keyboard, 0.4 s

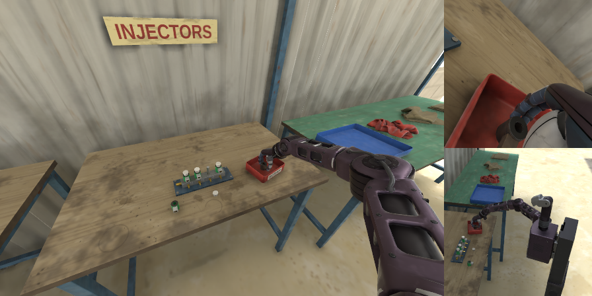R 199 496 542, 0 100 0, -37 0 93, 37, tips 13 14 105, 20 63 106, 6 63 105, -9 36 47, -18 35 43. Base. Camera 1391, 0 59 81, 100 0 0

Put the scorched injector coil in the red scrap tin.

> f14 x14 index 1 1 0 ring 0 1 -1
